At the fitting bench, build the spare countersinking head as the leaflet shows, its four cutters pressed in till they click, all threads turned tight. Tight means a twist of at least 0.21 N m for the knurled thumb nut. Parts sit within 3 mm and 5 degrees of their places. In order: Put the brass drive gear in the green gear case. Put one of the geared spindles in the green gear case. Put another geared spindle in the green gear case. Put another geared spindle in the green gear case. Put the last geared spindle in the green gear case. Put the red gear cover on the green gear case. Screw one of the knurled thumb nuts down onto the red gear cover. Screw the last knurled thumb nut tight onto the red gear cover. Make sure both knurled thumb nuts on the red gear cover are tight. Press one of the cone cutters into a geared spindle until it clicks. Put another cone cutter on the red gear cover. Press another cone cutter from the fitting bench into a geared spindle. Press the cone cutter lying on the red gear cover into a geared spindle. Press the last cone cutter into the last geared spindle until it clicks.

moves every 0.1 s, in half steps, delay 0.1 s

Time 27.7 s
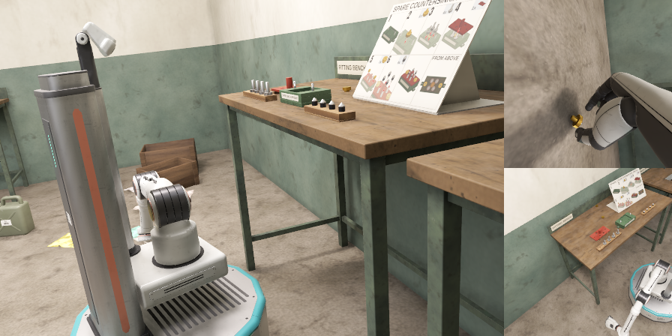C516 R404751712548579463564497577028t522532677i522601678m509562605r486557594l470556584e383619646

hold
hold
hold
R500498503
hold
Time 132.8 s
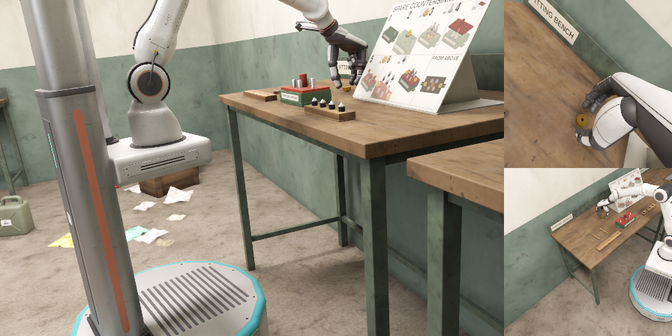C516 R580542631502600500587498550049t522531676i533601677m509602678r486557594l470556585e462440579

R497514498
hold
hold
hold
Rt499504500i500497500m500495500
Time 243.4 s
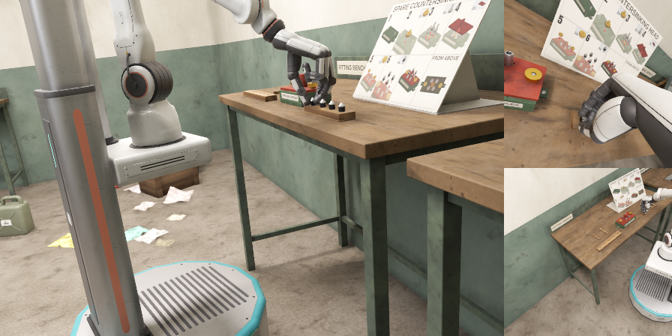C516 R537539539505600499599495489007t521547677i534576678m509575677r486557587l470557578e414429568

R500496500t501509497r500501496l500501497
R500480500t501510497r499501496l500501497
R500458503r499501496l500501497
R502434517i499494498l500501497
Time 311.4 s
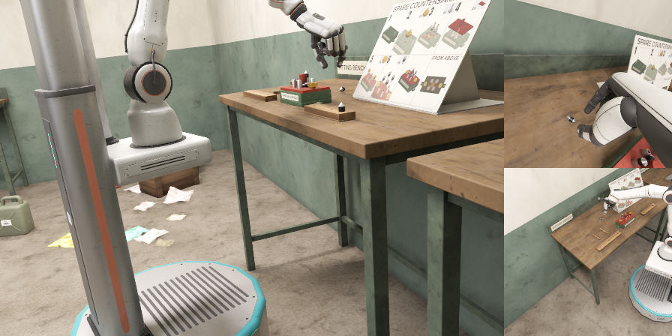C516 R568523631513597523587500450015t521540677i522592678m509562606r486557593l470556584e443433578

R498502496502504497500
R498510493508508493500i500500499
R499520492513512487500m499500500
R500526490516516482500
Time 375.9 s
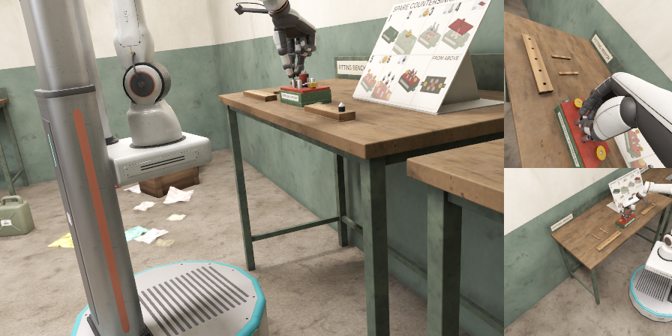C516 R530523595503600503554496584006t521551677i534578678m509578678r486558585l470558577e416429565

R500518500t503523492i497488496m499490495l500501497
R500526500t503527490i497486495m499488494r499501497l500501497
R500532497t503526490i497485494
R500530497500502500500r499502498
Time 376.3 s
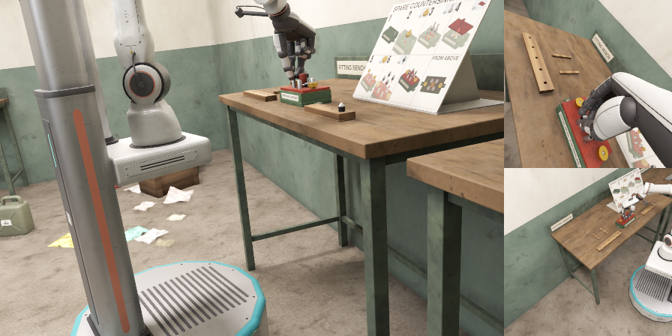C516 R530526596504600503554495584002t521554676i535578678m509577677r486559581l469559573e417429565

Ri496486494r500502498l500500499
R500516500499500502500t504525491
R500502500
R501496498
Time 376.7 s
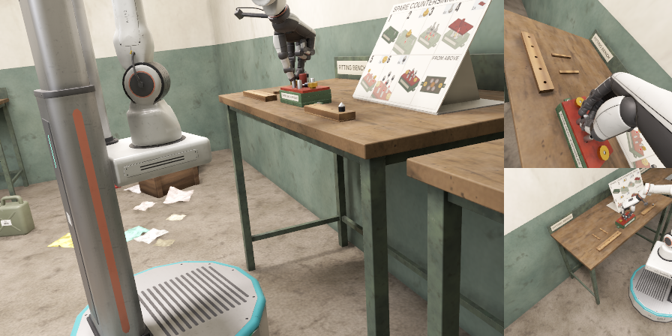C516 R530526596504600503555495584002t520554676i535578678m509577677r486560580l469559572e417429565

R501496498
hold
hold
Rt502513496i498492497m500494497
Rt500499500i500499500m500499500
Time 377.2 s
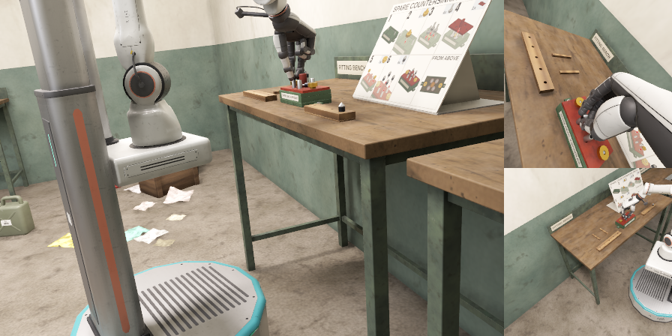C516 R530526596503600503555496584002t521555676i535578678m509577677r486560580l469559572e417429565

Ri500501500m500501500
Rt500499500i500502500m500502500
Rt500499500i499502500m500503500
Rt500498500i499502500m500503500
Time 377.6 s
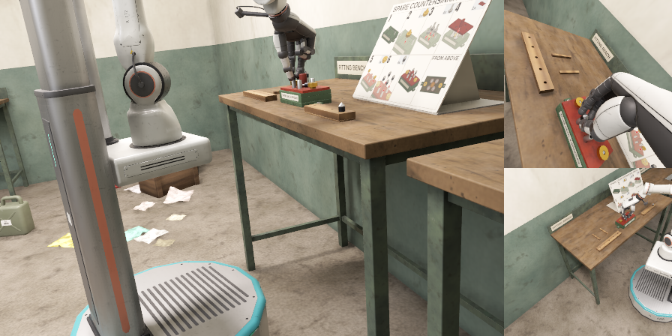C516 R530526596503600503555496584006t521552676i535581679m509579677r486560580l469559572e417429565

Rt500491500i500511500m500510500r500500504l501498503
Rt500486500i500516500m500517500r500498505l501497505
Rt500489500i499511499m500516500r500496506l501497508
Rt500495500i499503499m500507500r500498507
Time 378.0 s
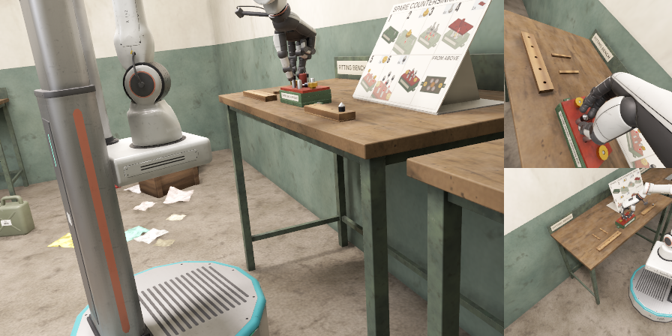C516 R530526595503600503555496584030t521541676i535594679m509592677r486559584l469557576e417429565

Rm500500501l500500504
Rm500497500r500500506l501500502
Rm500498500r500500503l501500502
Rm500499500r500500503l501500502
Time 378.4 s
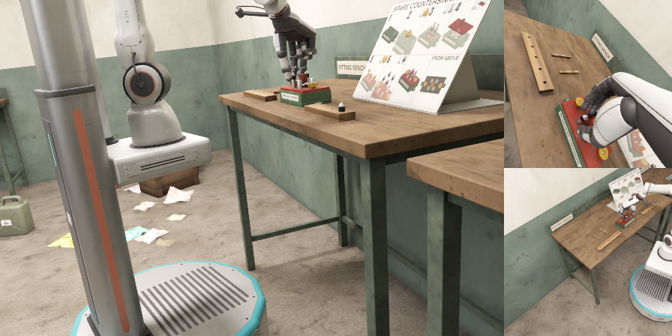C516 R530526595503600503555496584034t521539676i534594678m509595678r486557591l470556582e417429565

Rl500500502
hold
R500488500r500500501
R500468500
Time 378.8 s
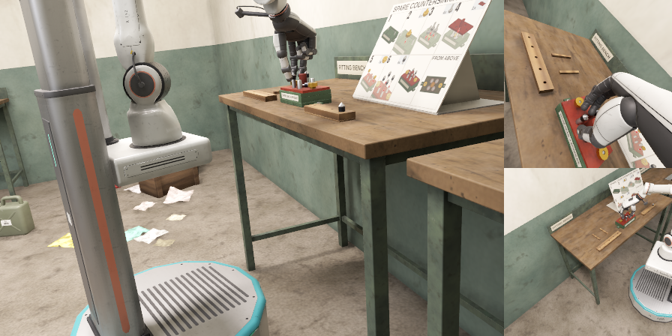C516 R530525596503600503555496584034t521539676i534594678m509594678r486557594l469556584e417429565

R496454495499506502500
R490452490499518507500
R489462484497526510500
R489476484497530510500
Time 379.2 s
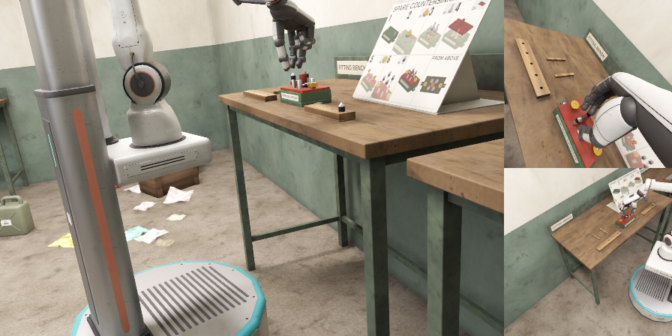C516 R529516593500600502564498577034t521539676i534594678m509594678r486557594l469556584e411429565

R491486485497528510500
R491492488498520509500
R496494492499512504500
R498496496499504502500
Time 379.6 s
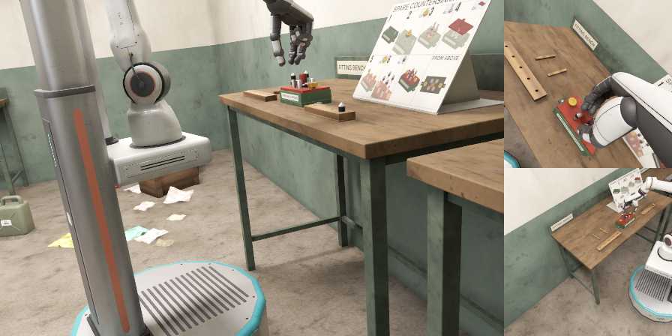C516 R527513591494600502576503565034t521539676i534594678m509594678r486557594l469556584e407430565

hold
hold
Rt501500500i500501500
Rt521507501i501516502m500507503r500500502
Rt556534489i503550498m501534507r499500524l501499509
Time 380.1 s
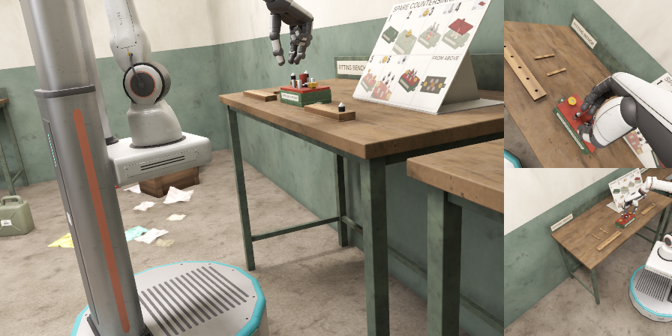C516 R527513591494600501576504565034t522539676i534595678m509595678r486557594l469556584e407430565

Rt570561467i504585479m500579497r494538568l495511543
Rt549579445i502582464m498596477r489611565l482559562
Rt503579438i500551469m496580464r491638520l468606533
Rt483552458i500520483m497537476r495606476l478599496
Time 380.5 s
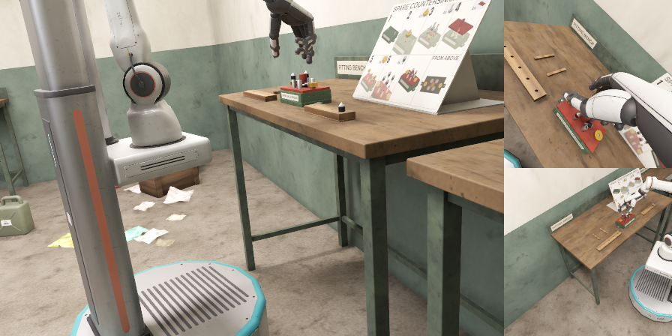C516 R527513591494600501576504565055t600611634i538687653m508687669r477630673l456588644e408430565

Rt486520485i500509491m499515487r501532483l492547485
Rt494500503i501500501m500494505r500503497l500512491
Rt495488515i503489510m500437528r502467519l501491506
Rt486479522i503469524m501365504r506395512l511443516
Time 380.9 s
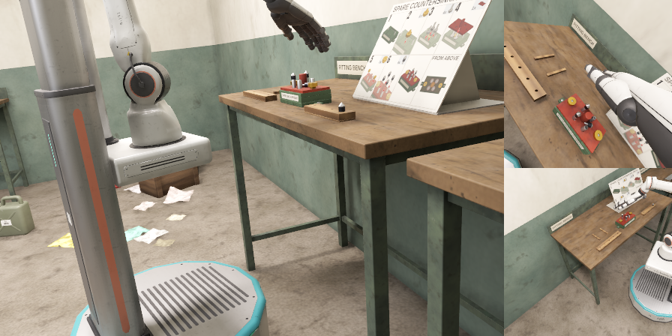C516 R527513591494600501576504565037t582644608i538699643m506706656r476693650l442663632e407430565

Rt474473522i502464524m501362437r510363458l524396486
Rt470478514i501473516m501418413r508402421l524406443
Rt478489505i500485508r504465430l522456432
R500500500t490495500i500493503l506494460
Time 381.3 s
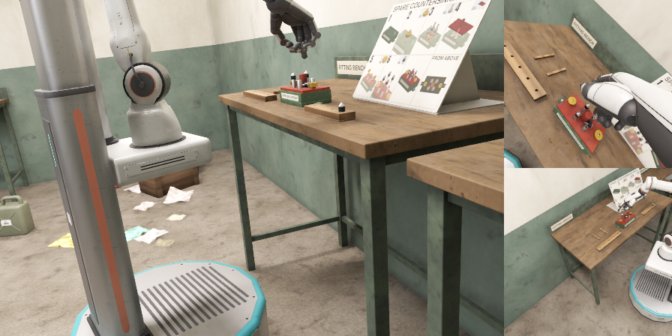C516 R527513591494600501576504565000t551616634i541661670m507556600r486553602l469553602e407430565

Rt499496502m500501495r500500493l500500490
Rt505497501r500502494l500501497
Rt507481519
Rt499474525l500501498
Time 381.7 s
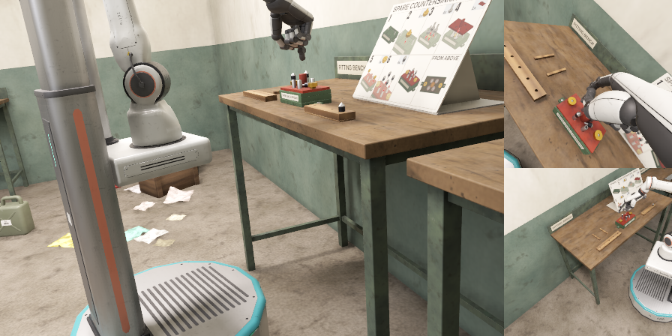C516 R527513591494600501576504565000t549611635i541656672m508557591r486553585l469553578e407430565

Rt493476522
Rt490472520
Rt489471516
Rt488473513
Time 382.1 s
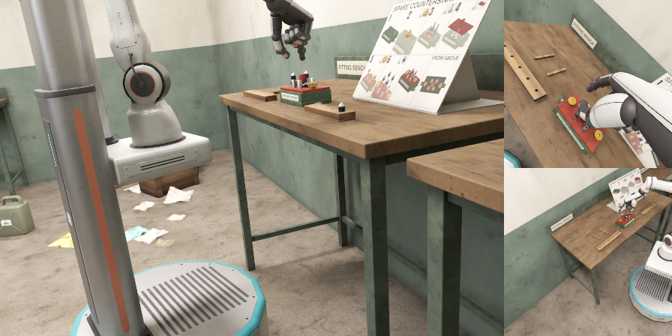C516 R527513591494600501576504565007t543577665i541656672m508557591r486554584l469554577e407430565

Rt488478508
Rt490481504
Rt493484503
Rt496487501
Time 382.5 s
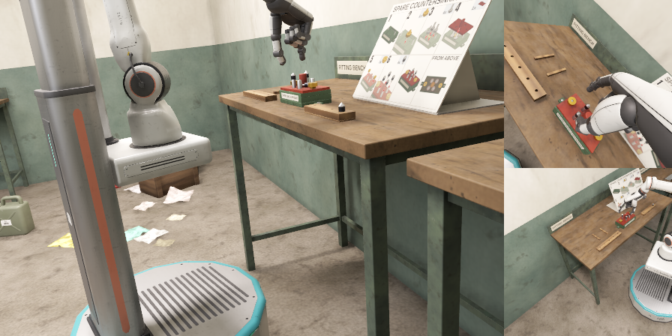C516 R527513591494600501576504565037t529548676i541656672m508557591r486554584l469554577e407430565

Rt497485501
Rt497478501
R498500499t496474500
R495502486499504502500t496475499
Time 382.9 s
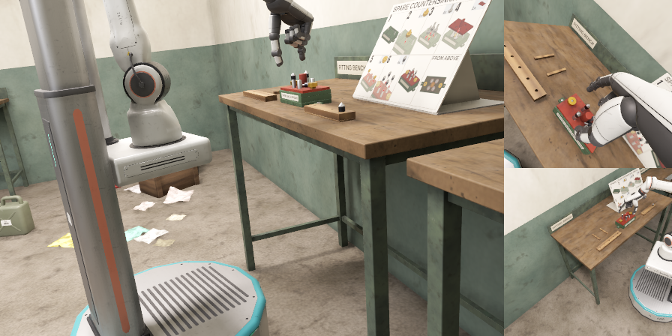C516 R527513591494600501576504565059t524526678i541656672m508557591r486554584l469553577e407430565

R492504471499510504500
R485506453499518507500
R482508438498522509500
R480510434498522509500
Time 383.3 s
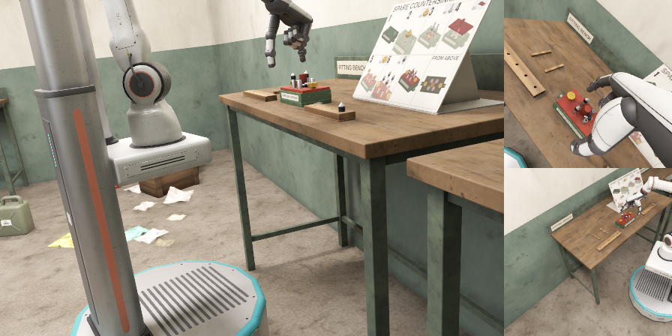C516 R524515583490600502581507558079t521506677i541656672m508557591r486554584l469553577e405430567

R481512440497522508500
R488520460496514505500
R497522485498506503500
R500516497
